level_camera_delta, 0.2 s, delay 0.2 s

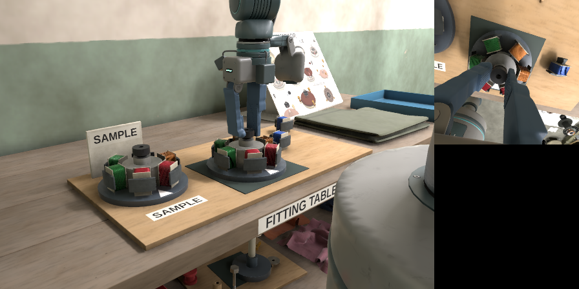R 67 203 729, -1 100 1, 78 0 62, 29. Camera 292, 0 31 95, 100 1 0

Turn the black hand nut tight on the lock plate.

R501500499499513499491
